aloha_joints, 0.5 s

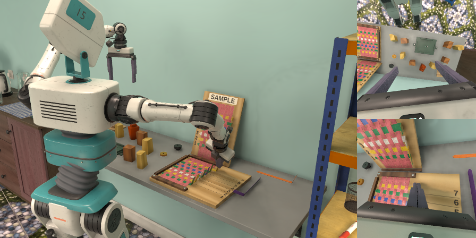R joints 51 102 -86 107 -79 21 17, 405 -505 59, 55 14 -82, -26 -90 -34, 0. L joints 132 8 -115 60 -46 98 -134, 504 66 407, 0 0 -100, 0 100 0, 128. Torso joints 388. Base. Camera -1012 -879 816, 87 36 -34, 38 -92 -1
[2.299, 0.140, -2.005, 1.047, -0.807, 1.702, -2.345, 1.00, 0.899, 1.783, -1.502, 1.871, -1.387, 0.374, 0.293, 0.00, 0.388, 0.000, 0.000, 0.000]

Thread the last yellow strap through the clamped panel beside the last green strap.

[2.299, 0.141, -2.005, 1.047, -0.807, 1.702, -2.346, 1.00, 0.868, 1.764, -1.463, 1.925, -1.562, 0.374, 0.492, 0.00, 0.388, 0.000, 0.000, 0.000]
